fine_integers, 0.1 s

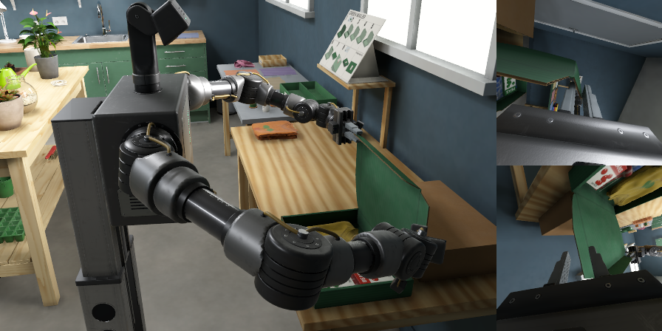R 661 -230 1050, 45 78 -42, -87 50 0, 36. L 633 205 1149, 23 -97 0, 0 0 100, 15. Base. Camera 222 -1112 1658, 5 91 -41, 100 -7 -2
66115,-23004,105039,-10394,17924,6577,3590,63283,20482,114921,15604,1808,1784,1484,0,0,0

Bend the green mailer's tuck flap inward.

66212,-22964,104982,-10395,17932,6578,3590,63304,20482,114184,15579,630,2952,1144,1,0,-5
